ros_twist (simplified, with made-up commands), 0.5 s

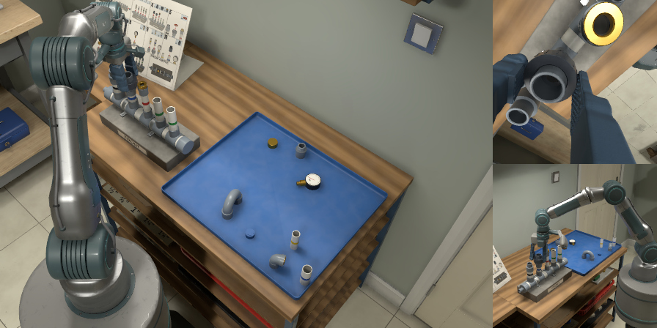R 475 395 205, 0 0 -100, -91 -41 0, 55. Base. Camera -138 -607 1209, 48 40 -78, 65 -76 1

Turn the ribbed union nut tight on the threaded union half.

twist: {linear: {x: -0.003, y: 0.027, z: 0.000}, angular: {x: -0.01, y: 0.01, z: -0.98}}
gripper: {position: 0.054}
cmd_vel: {linear: {x: 0.000, y: 0.000}, angular: {z: 0.000}}
